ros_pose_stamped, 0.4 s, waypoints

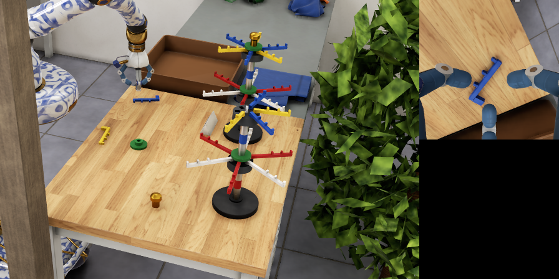R 360 293 69, 2 -3 -100, -47 88 -3, 45, tips 0 -30 133, 26 15 133, -27 16 132. Base. Camera 1071 -1540 1132, -19 82 -55, 96 27 7
pose: {position: {x: 0.3602, y: 0.2927, z: 0.0688}, orientation: {x: -0.245, y: 0.969, z: -0.015, w: 0.007}}
gripper: {position: 0.0451}
thumb: {thumb_x: 0.0000, thumb_y: -0.0305, thumb_z: 0.1327}
index: {index_x: 0.0262, index_y: 0.0154, index_z: 0.1326}
middle: {middle_x: -0.0265, middle_y: 0.0156, middle_z: 0.1324}
base: {forward: 0.0000, left: 0.0000, turn_left: 0.000}

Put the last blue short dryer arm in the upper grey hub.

pose: {position: {x: 0.3523, y: 0.2989, z: 0.0528}, orientation: {x: -0.245, y: 0.969, z: -0.010, w: 0.006}}
gripper: {position: 0.0455}
thumb: {thumb_x: 0.0000, thumb_y: -0.0308, thumb_z: 0.1329}
index: {index_x: 0.0263, index_y: 0.0154, index_z: 0.1325}
middle: {middle_x: -0.0255, middle_y: 0.0156, middle_z: 0.1318}
base: {forward: -0.0002, left: 0.0000, turn_left: 0.000}
